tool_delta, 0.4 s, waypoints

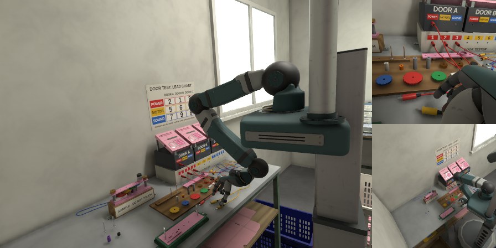R 89 488 810, -57 81 -13, -24 -1 97, 47, tips 15 4 123, 15 90 124, 6 43 74. Camera 527, -2 18 98, 99 10 0

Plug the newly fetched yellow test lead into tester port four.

R492505500498500503489t501508492i501488483m500500500
